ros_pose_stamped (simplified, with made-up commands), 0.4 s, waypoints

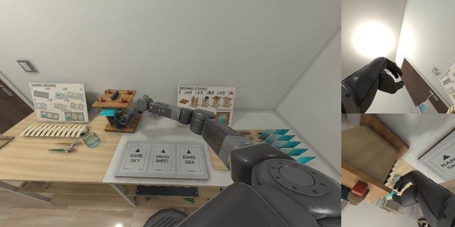R 663 7 204, 55 84 0, -5 3 -100, 13, tips 16 33 125, 24 60 126, 7 60 125, -10 39 64, -22 39 59. L 438 534 203, 98 18 0, -3 15 -99, 13, tips 15 -33 124, 24 -61 126, 6 -61 125, -10 -40 66, -22 -39 60. Base. Head -29 42. Camera 66 -38 672, 65 -36 -67, -48 -88 0
right_pose: {position: {x: 0.6627, y: 0.0069, z: 0.2041}, orientation: {x: -0.673, y: 0.220, z: -0.183, w: 0.682}}
right_gripper: {position: 0.0126}
right_thumb: {thumb_x: 0.0155, thumb_y: 0.0327, thumb_z: 0.1245}
right_index: {index_x: 0.0237, index_y: 0.0604, index_z: 0.1255}
right_middle: {middle_x: 0.0066, middle_y: 0.0604, middle_z: 0.1254}
right_ring: {ring_x: -0.0101, ring_y: 0.0393, ring_z: 0.0640}
right_little: {little_x: -0.0217, little_y: 0.0388, little_z: 0.0587}
left_pose: {position: {x: 0.4380, y: 0.5339, z: 0.2033}, orientation: {x: -0.507, y: 0.493, z: -0.408, w: 0.577}}
left_gripper: {position: 0.0131}
left_thumb: {thumb_x: 0.0151, thumb_y: -0.0327, thumb_z: 0.1244}
left_index: {index_x: 0.0236, index_y: -0.0607, index_z: 0.1256}
left_middle: {middle_x: 0.0063, middle_y: -0.0610, middle_z: 0.1251}
left_ring: {ring_x: -0.0097, ring_y: -0.0401, ring_z: 0.0660}
left_little: {little_x: -0.0216, little_y: -0.0391, little_z: 0.0597}
base: {forward: 0.0000, left: 0.0000, turn_left: 0.000}
head: {pan: -0.500, tilt: 0.729}

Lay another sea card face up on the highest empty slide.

right_pose: {position: {x: 0.6317, y: -0.0004, z: 0.2041}, orientation: {x: -0.673, y: 0.219, z: -0.183, w: 0.682}}
right_thumb: {thumb_x: 0.0155, thumb_y: 0.0329, thumb_z: 0.1245}
right_index: {index_x: 0.0237, index_y: 0.0608, index_z: 0.1256}
right_middle: {middle_x: 0.0066, middle_y: 0.0604, middle_z: 0.1253}
right_ring: {ring_x: -0.0101, ring_y: 0.0403, ring_z: 0.0661}
right_little: {little_x: -0.0211, little_y: 0.0390, little_z: 0.0590}
left_pose: {position: {x: 0.4377, y: 0.5335, z: 0.2035}, orientation: {x: -0.507, y: 0.493, z: -0.408, w: 0.577}}
left_gripper: {position: 0.0128}
left_thumb: {thumb_x: 0.0152, thumb_y: -0.0323, thumb_z: 0.1244}
left_index: {index_x: 0.0234, index_y: -0.0614, index_z: 0.1256}
left_middle: {middle_x: 0.0063, middle_y: -0.0608, middle_z: 0.1254}
left_ring: {ring_x: -0.0098, ring_y: -0.0401, ring_z: 0.0658}
left_little: {little_x: -0.0214, little_y: -0.0391, little_z: 0.0597}
base: {forward: -0.0001, left: -0.0002, turn_left: 0.000}
